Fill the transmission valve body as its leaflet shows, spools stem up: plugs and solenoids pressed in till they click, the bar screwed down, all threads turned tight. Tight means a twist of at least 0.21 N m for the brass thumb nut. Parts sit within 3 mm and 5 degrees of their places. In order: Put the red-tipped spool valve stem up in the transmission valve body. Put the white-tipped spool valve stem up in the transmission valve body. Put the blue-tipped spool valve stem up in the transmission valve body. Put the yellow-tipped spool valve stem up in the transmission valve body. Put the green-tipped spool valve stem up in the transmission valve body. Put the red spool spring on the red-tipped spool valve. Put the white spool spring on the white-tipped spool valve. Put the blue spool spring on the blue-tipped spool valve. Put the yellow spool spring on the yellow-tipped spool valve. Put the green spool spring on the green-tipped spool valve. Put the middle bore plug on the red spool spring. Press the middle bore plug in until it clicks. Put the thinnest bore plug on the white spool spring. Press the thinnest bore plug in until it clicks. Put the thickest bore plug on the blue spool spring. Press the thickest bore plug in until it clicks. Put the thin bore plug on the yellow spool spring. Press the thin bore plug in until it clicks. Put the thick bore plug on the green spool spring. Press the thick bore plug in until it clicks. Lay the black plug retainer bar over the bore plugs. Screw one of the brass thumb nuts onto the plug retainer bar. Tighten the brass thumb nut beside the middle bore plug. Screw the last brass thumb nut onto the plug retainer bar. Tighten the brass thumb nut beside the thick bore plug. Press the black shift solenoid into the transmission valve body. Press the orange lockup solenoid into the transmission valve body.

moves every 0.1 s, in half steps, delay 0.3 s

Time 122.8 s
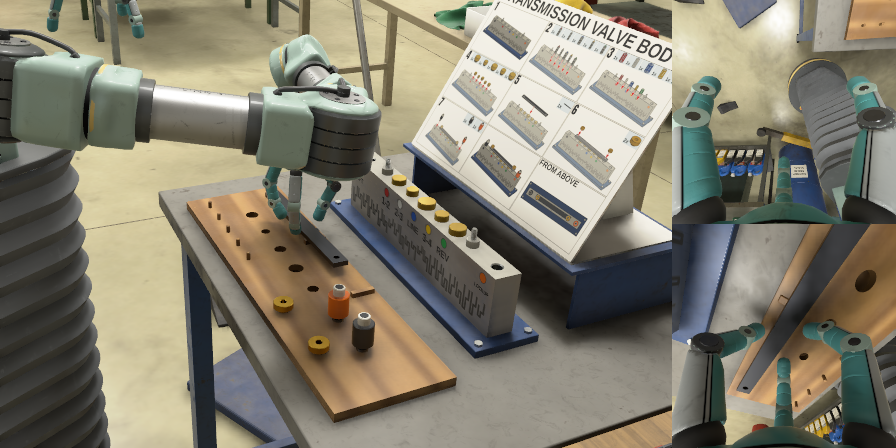C528 R491650533500600495409498458050t500467646i529517647m472516647e502588466 L408590587500600500579500439142t500582647i571459647m429459647e342542609

Rt500511500i490494500m510494500
Rt500511500i490494500m510494500
Rt500511500i491495500m506497500
Rt500501499i497498498m503498498
Rt500504497i495496496m506495496
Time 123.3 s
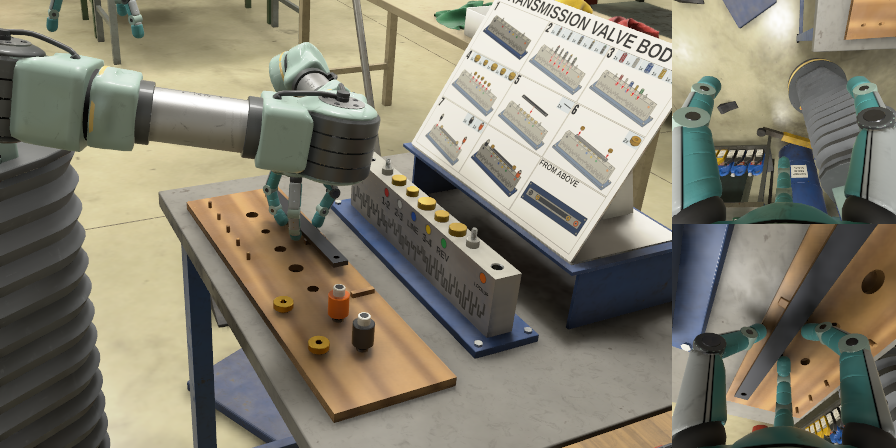C528 R491652533500600495409498458041t500471646i525515647m475514647e502589466 L408590587500600500579500439142t500582647i571459647m429459647e342542609

Rt500507495i492493494m510492494
Rt500508496i494494496m507494496
Rt500511496i494494497m506494497
Ri496494499m503494499
Ri497494499
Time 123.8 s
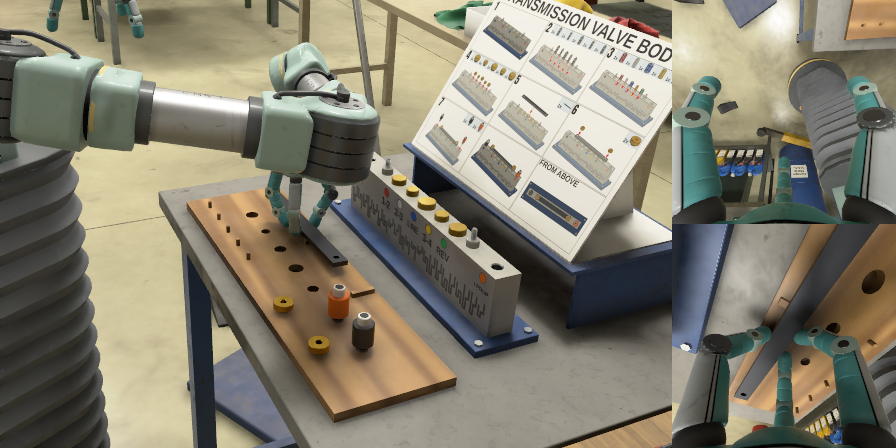C528 R491652533500600495409498458027t500475646i517511645m484511645e502589466 L408590587500600500579500439142t500582647i571459647m429459647e342542609

Rt500509497i493494497m507494497
hold
hold
R498490500
R498484500t500511496i497494497m503494497
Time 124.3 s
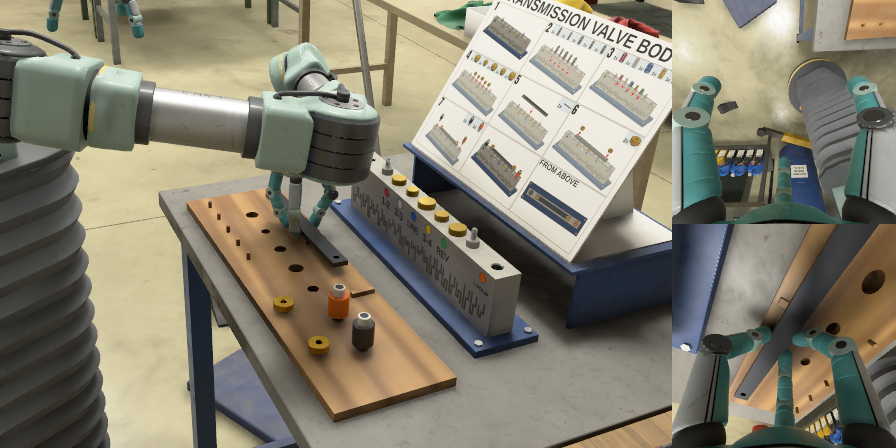C528 R491652533500600495409498458024t500475646i515511645m485510645e502589466 L408590587500600500579500439142t500582647i571459647m429459647e342542609

R498478500
R496476499
R496476499
R498474498
R509462493i498493498m502493498
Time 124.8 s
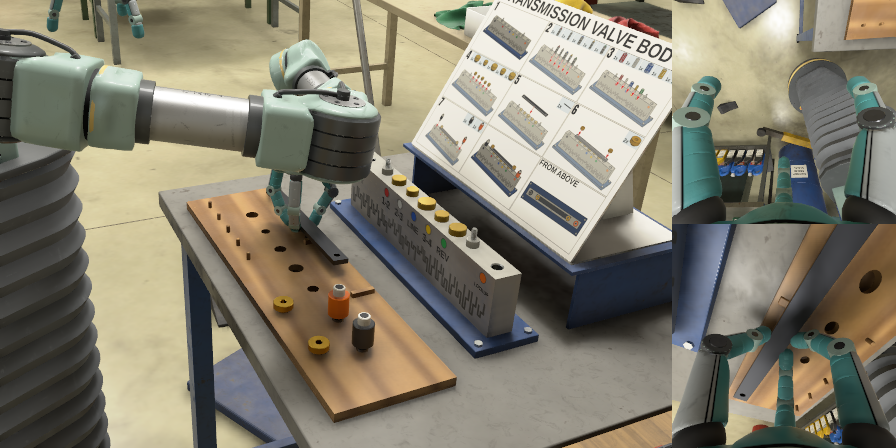C528 R491651533500600495409498458022t500475646i512510644m488510644e502588466 L408590587500600500579500439142t500582647i571459647m429459647e342542609

R524446490
R546432481
R563426471502500500500t500510496i496495497m504495497
R578426466
R585428463
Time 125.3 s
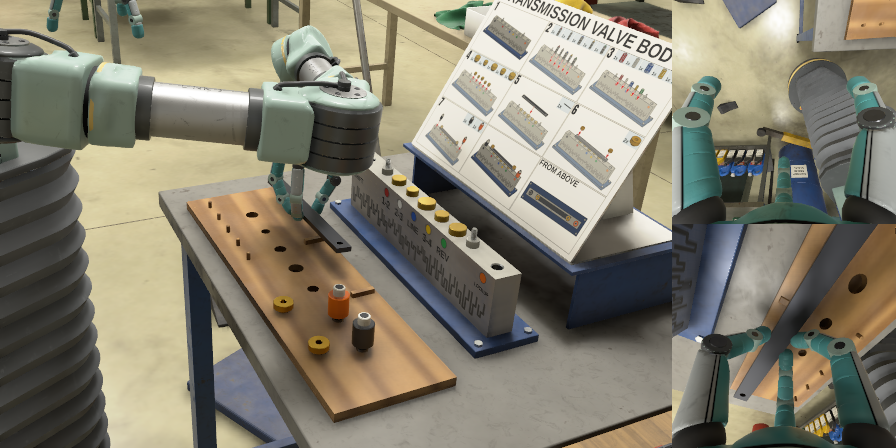C528 R493645532500600495409498458022t500475646i512510644m488510644e502584465 L408590587500600500579500439142t500582647i571459647m429459647e342542609

R589430461502500498500
R591434462504502499500
R593438462
R595442460
R598450459502500500500
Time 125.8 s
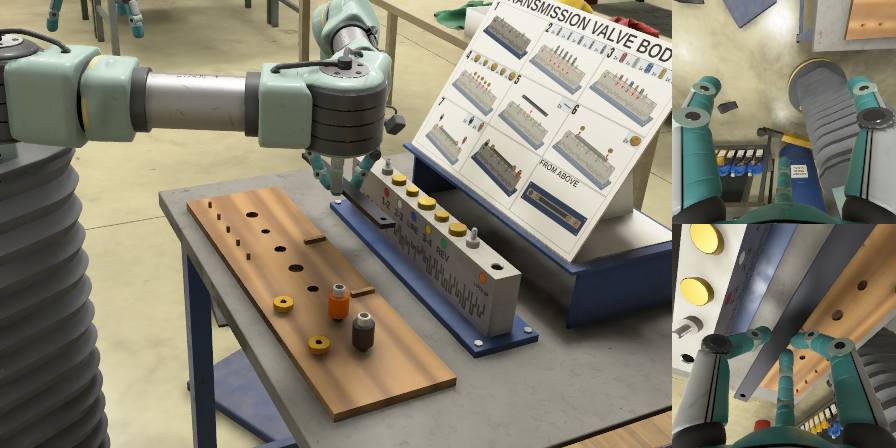C528 R508631525500600497409499458021t500475646i512510643m488510643e503575457 L408590587500600500579500439142t500582647i571459647m429459647e342542609

R598462459
R583484464502500498500
R561506473502500498500
R535512483
hold
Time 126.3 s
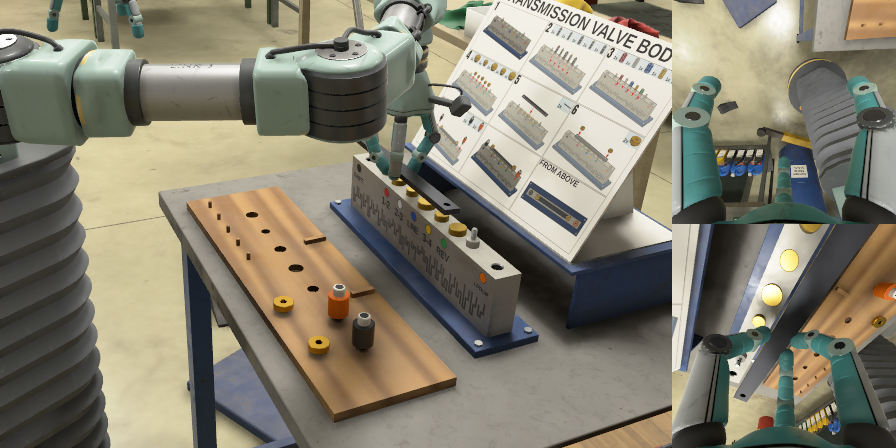C528 R529620517499600499409499459021t500475646i512510643m489510643e503569452 L408590587500600500579500439142t500582647i571459647m429459647e342542609

hold
hold
hold
R492502501501500496500
R489506502501500494500
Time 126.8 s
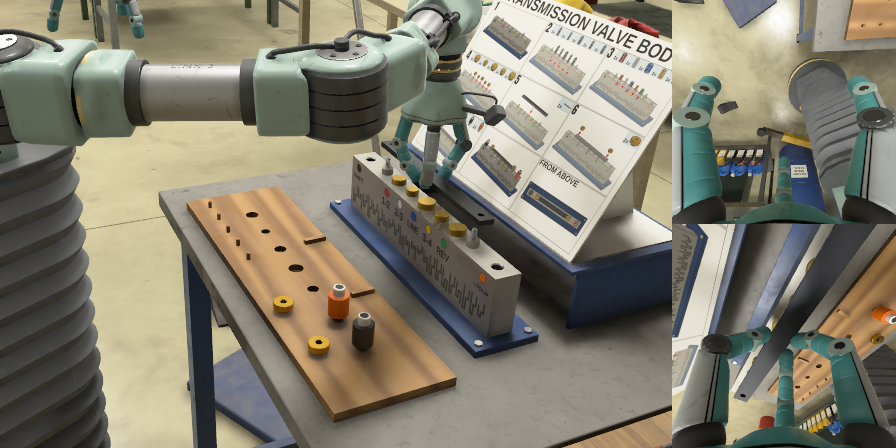C528 R537622514500600500409500459021t500475646i512510643m489510643e503569452 L408590587500600500579500439142t500582647i571459647m429459647e342542609

R488510502501502492500
R489508502501502492500
R490506500
hold
R496498499
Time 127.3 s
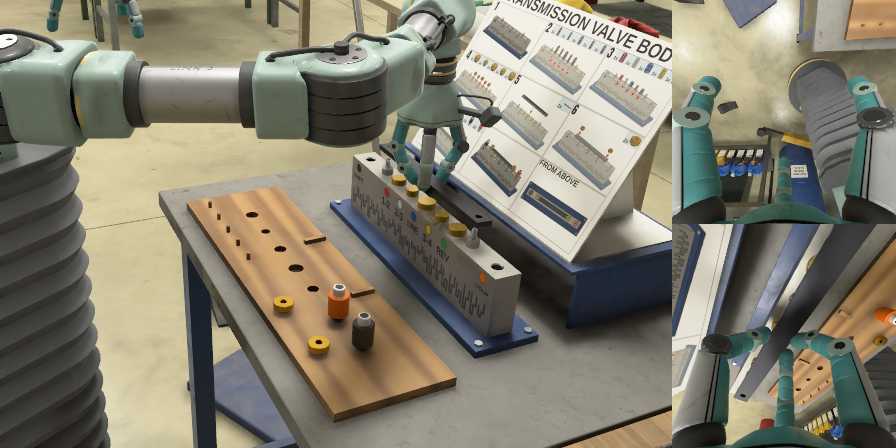C528 R536623514502600500409502459021t500475646i512510643m489510643e503570451 L408590587500600500579500439142t500582647i571459647m429459647e342542609

hold
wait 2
R496494499502498500500
R496496499
R496498497
R496502499
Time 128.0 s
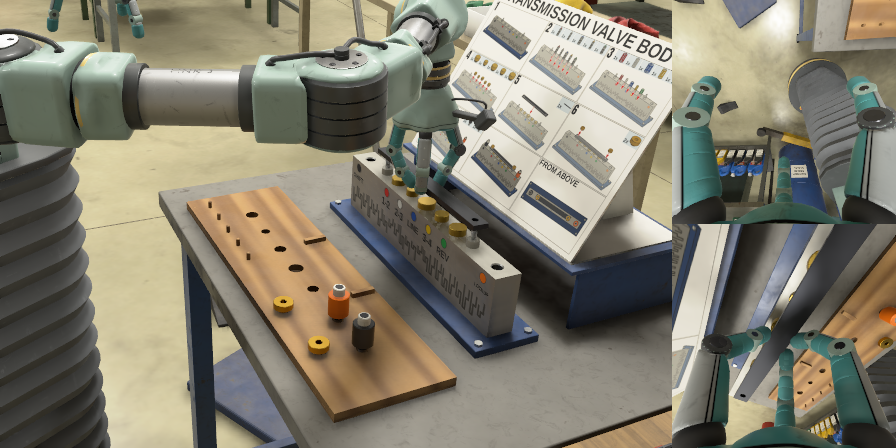C528 R536624514504600500409504460021t500475646i512510643m489510643e503571450 L408590587500600500579500439142t500582647i571459647m429459647e342542609

R496504499
R496506499
R498506500
R498504500
R498502500
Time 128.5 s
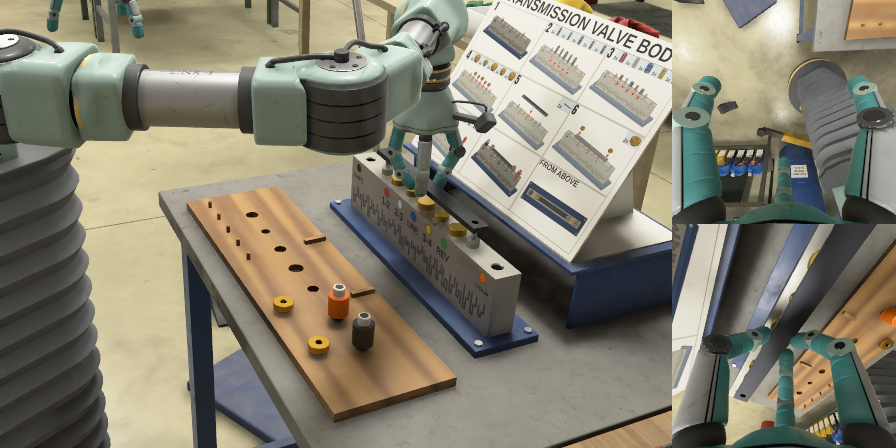C528 R536625514504600501409504459021t500475646i512510643m489510643e503572450 L408590587500600500579500439142t500582647i571459647m429459647e342542609

hold
hold
hold
R496502499
R496506499
